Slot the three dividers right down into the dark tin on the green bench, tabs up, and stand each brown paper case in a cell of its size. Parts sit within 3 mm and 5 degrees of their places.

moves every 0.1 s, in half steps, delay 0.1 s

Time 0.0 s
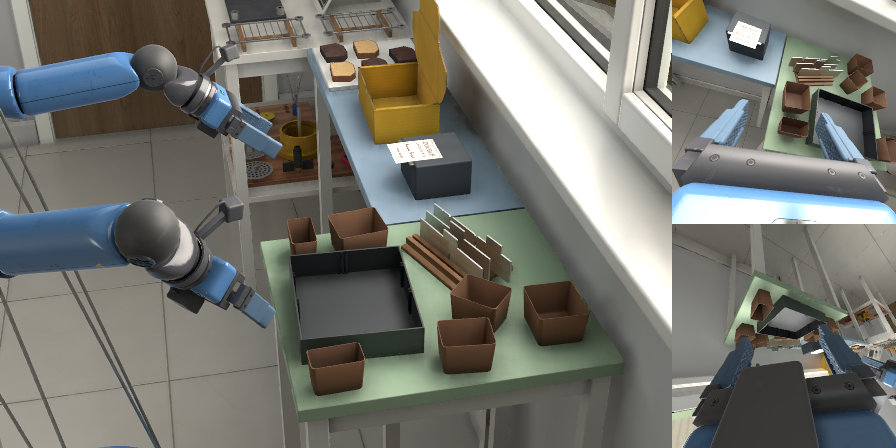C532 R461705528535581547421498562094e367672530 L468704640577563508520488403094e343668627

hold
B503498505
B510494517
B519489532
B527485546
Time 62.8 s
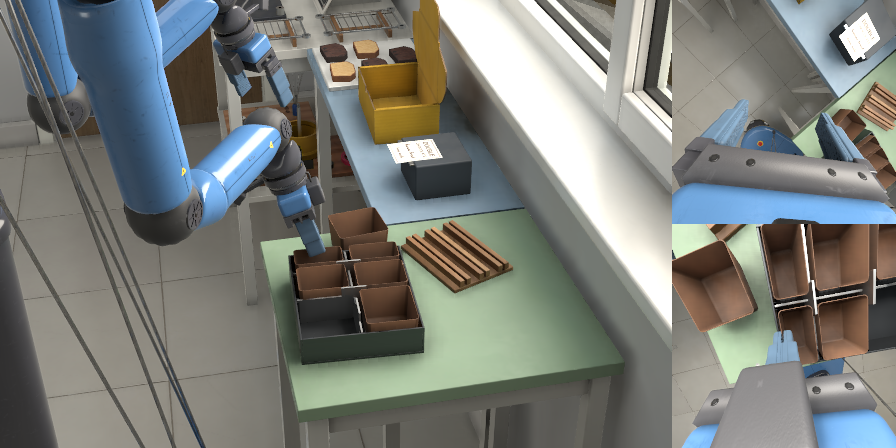C532 R485740609530595497511493401002e438673537 L464701677528594520575492435094e387674621

R500502500
hold
hold
R500502500502500500514
hold
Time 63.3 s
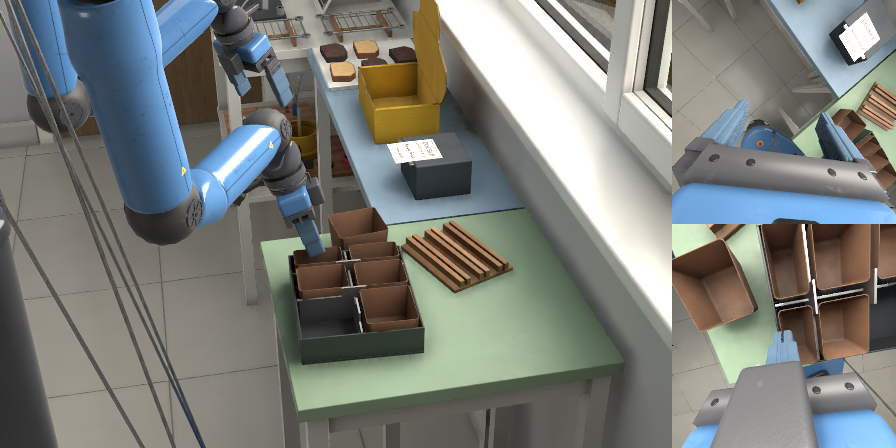C532 R485741609530595497511493401002e438673538 L464701677528594520575492435094e387674621

hold
hold
hold
hold
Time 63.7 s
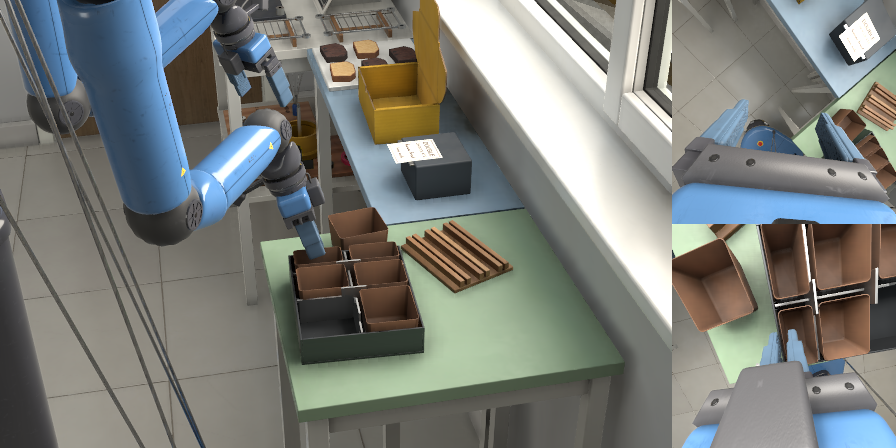C532 R485741609530595497511494401016e438673537 L464701677528594520575492435094e387674621

R500496500
R500484500
R502472504500498500500
R512474524500496500500
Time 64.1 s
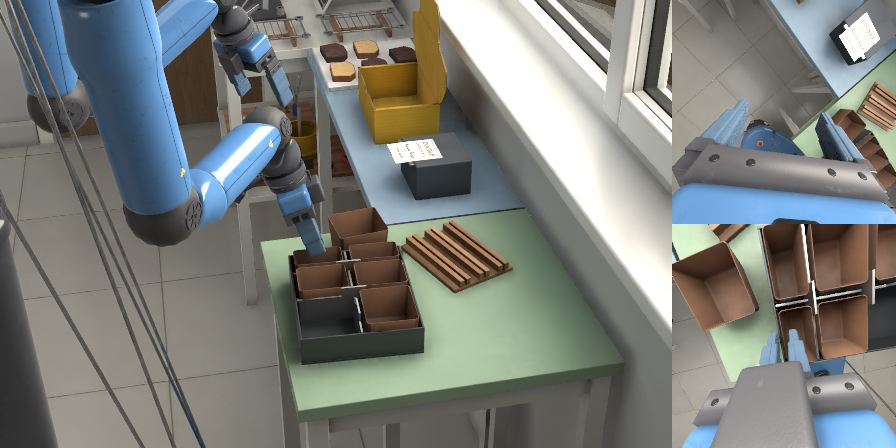C532 R485739609530595498511494401016e438673537 L464701677528594520575492435094e387674621

R523482550500492498500
R535490572500488496500
R543494589500484496500
R545498593500482496500
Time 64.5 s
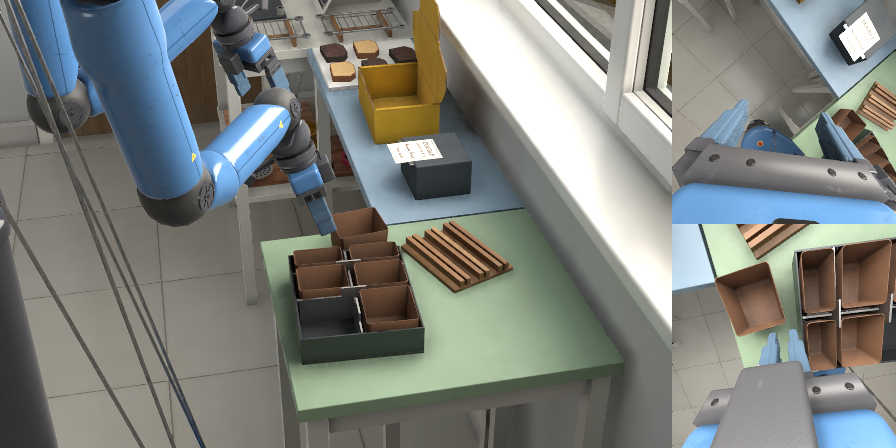C532 R491735621532595500518494402016e442671546 L464701676528594520575492435094e387674621

R541500587500484496500
R531504564502490498500
R519506542502494498500
R510506520
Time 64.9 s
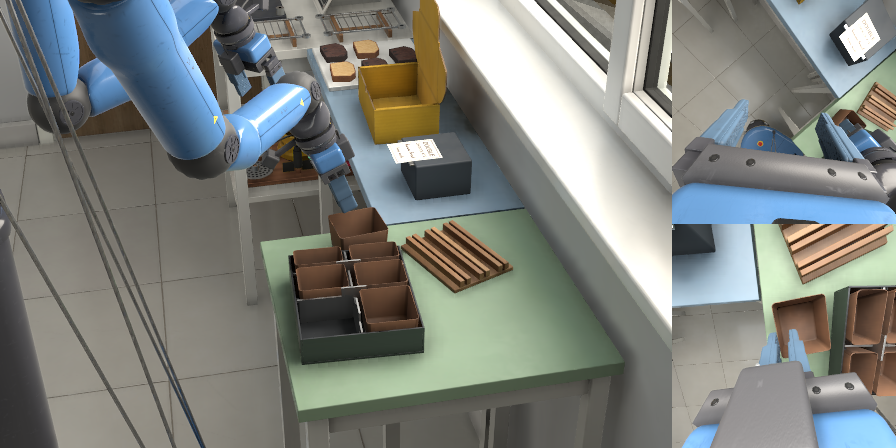C532 R500736638533594503527493404016e449663563 L464701677528594520575492435094e387674621

hold
hold
hold
R498510500
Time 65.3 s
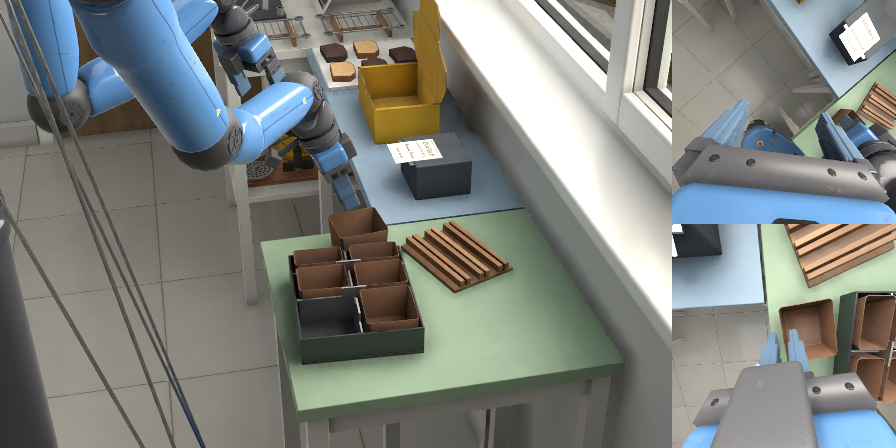C532 R500737640534594503528493404016e450662566 L464701676528594520575492435094e387674621

R498522500
R500524500
R500520500
R500512500
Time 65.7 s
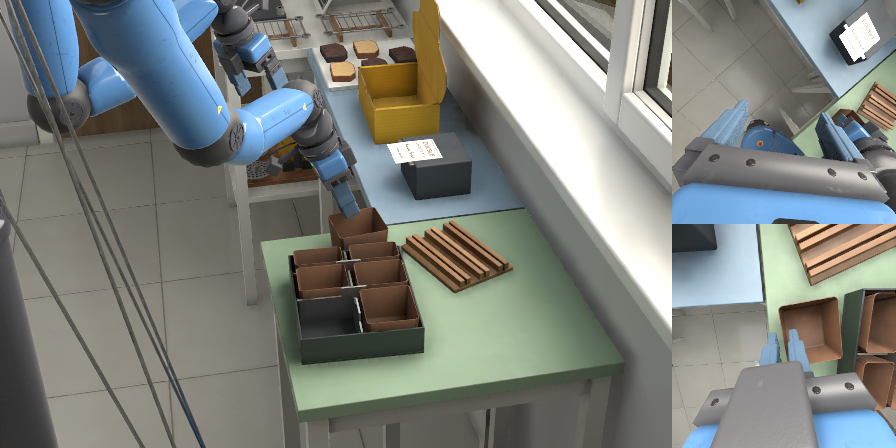C532 R500741640534594504528493404016e451661567 L464701677528594520575492435094e387674621

hold
hold
R500498500498500500496
hold
hold
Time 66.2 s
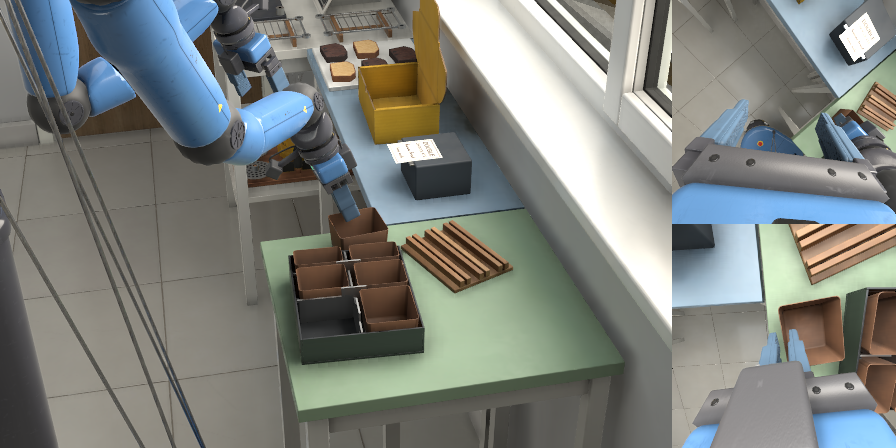C532 R500742640534594503528493404016e451660568 L464701677528594520575492435094e387674621

hold
R498500500500500500497
hold
R500500498500500500497
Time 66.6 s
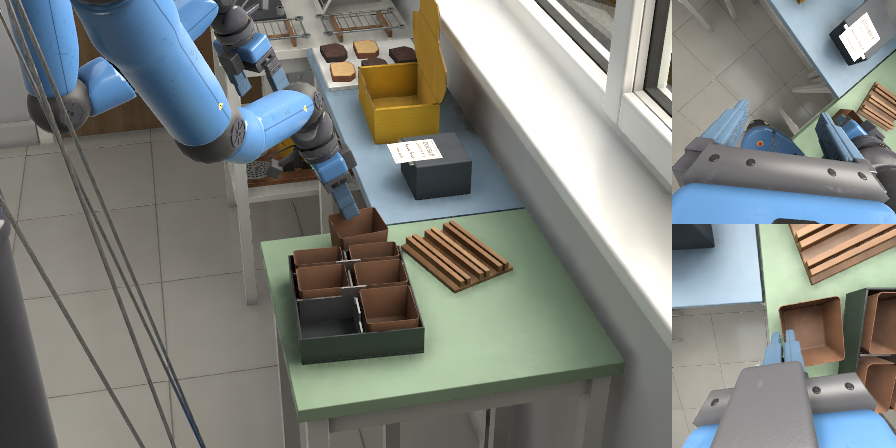C532 R500742640534594503528493404007e451660568 L464701677528594520575492435094e387674621

hold
R500496500
R500480500
R500460500500496500497
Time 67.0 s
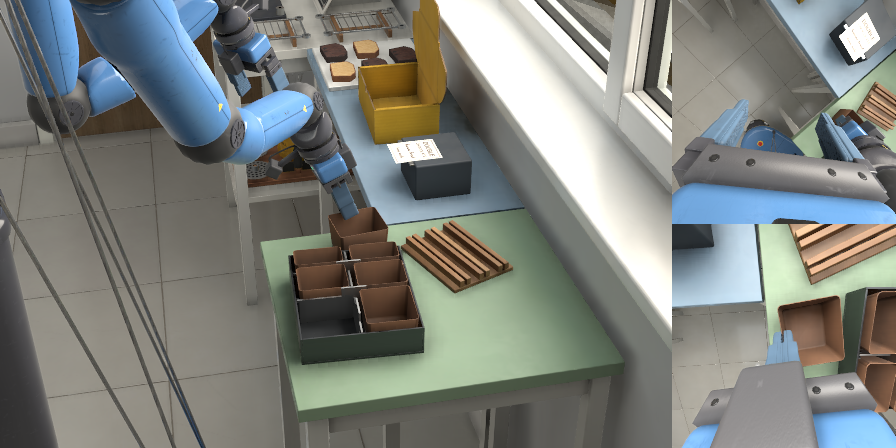C532 R500742640534594503528493404002e451660568 L464701677528594520575492435094e387674621

R498434494500482500500
R494418486500466500500
R490426468500460500505
R487446450500460500500
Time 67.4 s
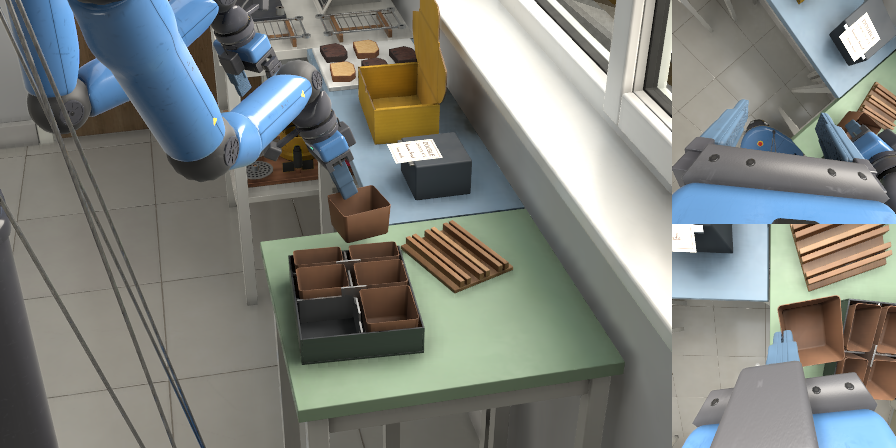C532 R500728638533594508541493409001e449665561 L464701677528594520575492435094e387674621

R483472430500458500500
R479492414500454500500
R475502404500452500500
R473502402500452500500
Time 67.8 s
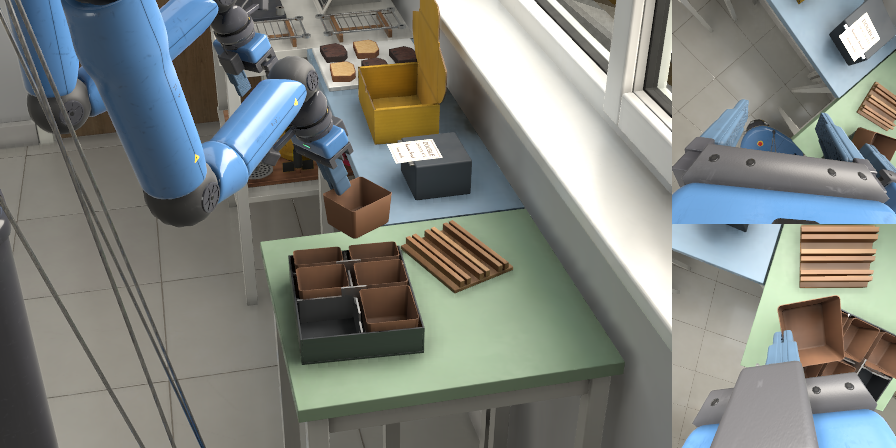C532 R496721624529594518568493427002e442672542 L464701677528594520575492435094e387674621

R473502404500452500500
R473502404498450498500
R473500404498450498500
R473500404498450500500
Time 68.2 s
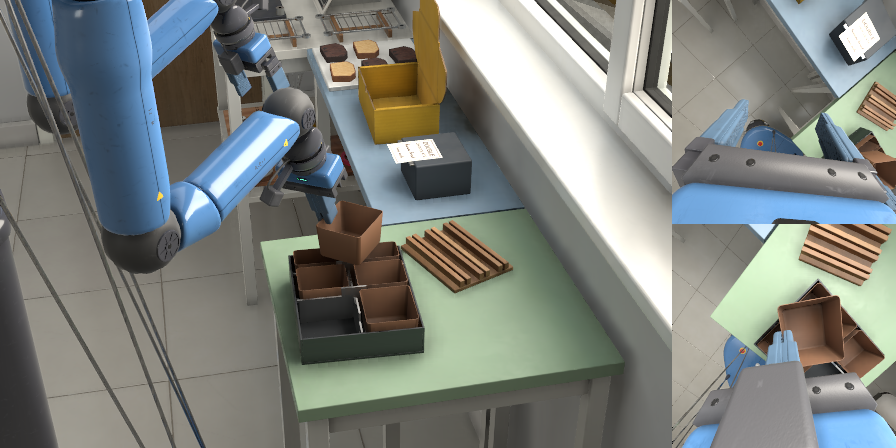C532 R491721605522594527588493452002e431674522 L464701676528594520575492435094e387674621

R473502402500450500500
R473502402500452500500
R475502406498456500500
R477506414498464500500
